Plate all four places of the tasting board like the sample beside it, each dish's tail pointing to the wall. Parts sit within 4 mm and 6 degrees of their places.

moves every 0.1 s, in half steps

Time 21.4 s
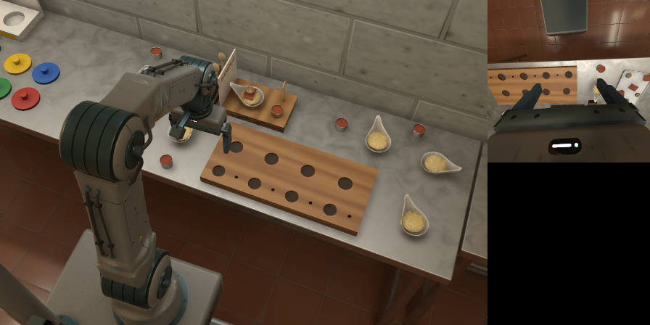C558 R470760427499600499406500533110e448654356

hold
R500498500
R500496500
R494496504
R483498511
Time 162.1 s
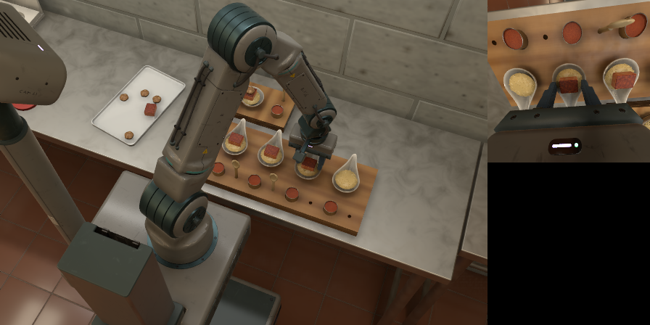C558 R537803439500600500408500539048e495669420

R492462503500498500500
R476468508500496500500
R454480514500494500500
R423492528500492500500
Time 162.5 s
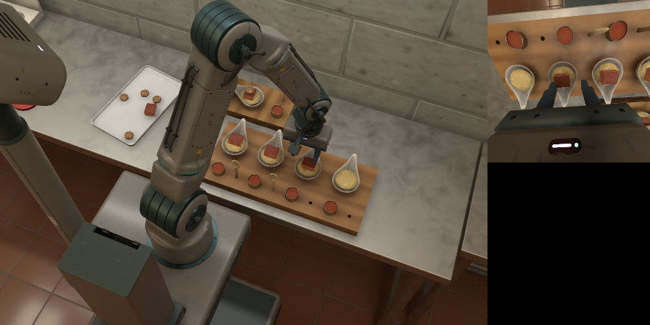C558 R532796441500600500407500536048e488665418

R399498540500488500500
R385500547499486502500
R381500552499484502494
R380500554500484500500
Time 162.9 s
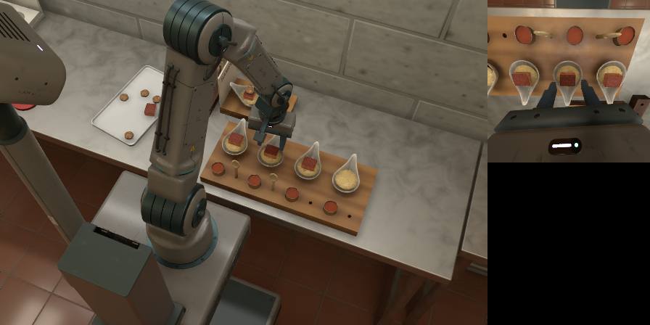C558 R509796451500600500404500527046e476662419

R382500555500484500500
R385500558502484501500
R387500563501484503500
R388502566499486502500
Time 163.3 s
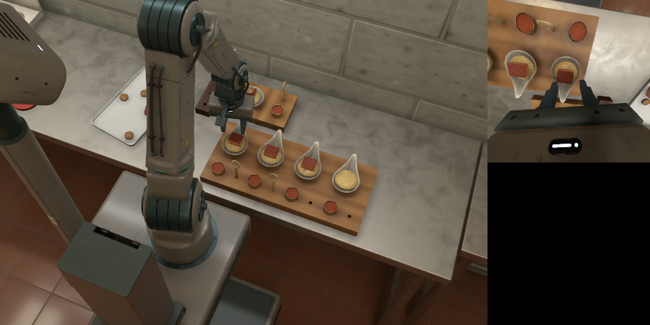C558 R484796463500600500401500515042e465662422

R389504568500486500500
R391514569500484500500
R392522572501484503500
R395530577501484503500
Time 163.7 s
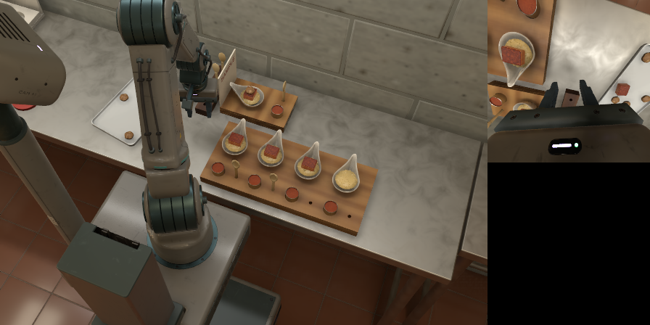C558 R461799478500600499400500504042e454666430

R398534578502486501500e441546557
R400536581500486500500
R405534579500486500500
R418532573502486501500
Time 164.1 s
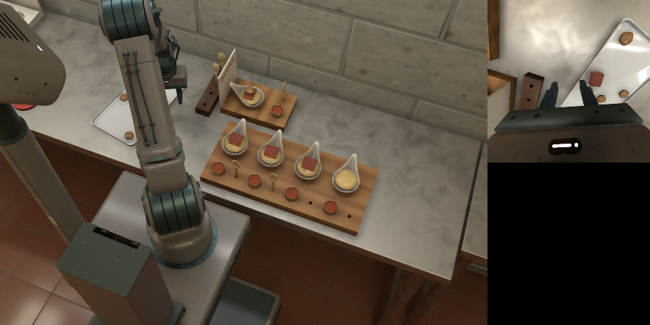C558 R439806495500600499400500494042e442677442

R433528562502488501500
R455520545502492501500
R472514528
R489506513502498501500
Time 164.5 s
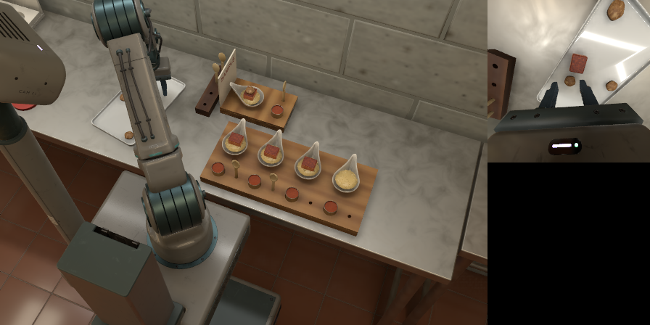C558 R428811505500600500401500487042e436685449

hold
R500500500
hold
hold
R502506501
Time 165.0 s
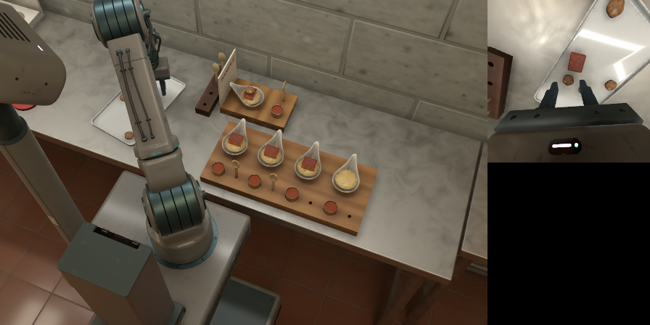C558 R428812505500600500401500487042e436685449

R501512503
R501522503
R501526503
R502526501
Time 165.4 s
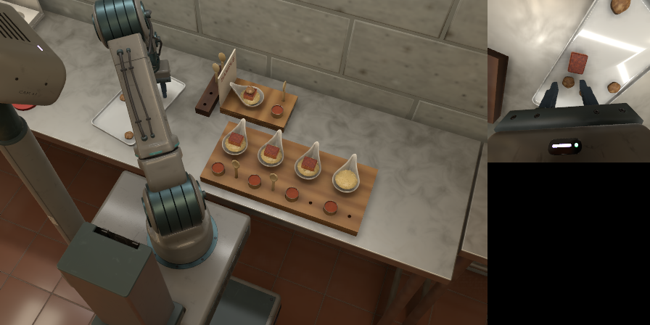C558 R428816506500600500401500487042e436688451

R500520500
R500512500
R500506500
hold
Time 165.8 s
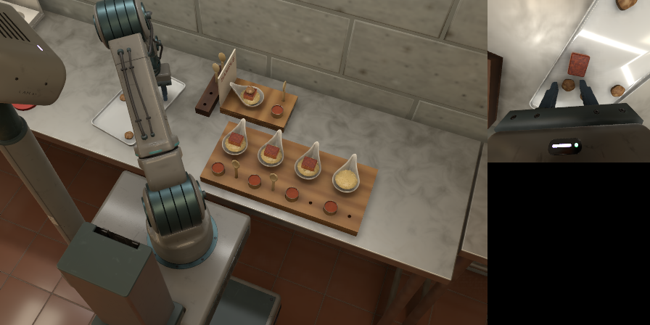C558 R428819506500600500401500487042e435690453

hold
R500500500500500500480
hold
hold
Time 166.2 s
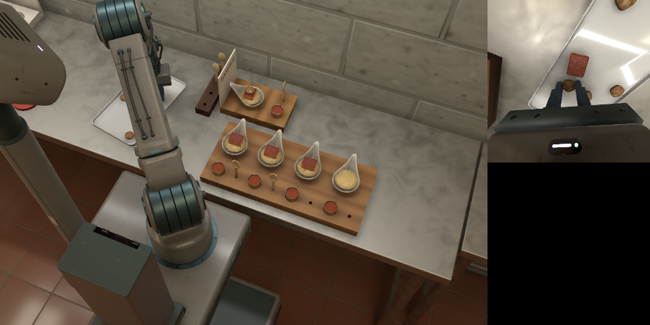C558 R428819506500600500401500487024e435690453

hold
hold
hold
R502492501
R503484499
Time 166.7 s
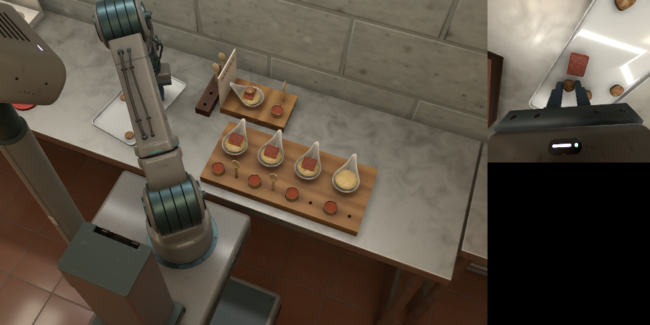C558 R428818506500600500401500487024e435689453

R507464494
R516444487
R540428469
R567426449
